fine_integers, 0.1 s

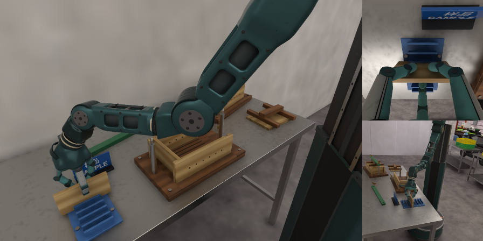R 583 -38 73, 0 0 -100, -98 -20 0, 31, tips 0 -24 152, 20 12 153, -21 12 153. Base. Camera 247 418 573, 7 -86 -51, -100 -8 -2
58314,-3759,7339,-24360,19821,17,3086,0,-2369,15238,2045,1181,15290,-2068,1194,15252,0,0,0

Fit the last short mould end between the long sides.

58309,-3760,7338,-24361,19822,19,2137,0,-1858,15239,1539,877,15291,-1616,922,15256,-24,0,-1
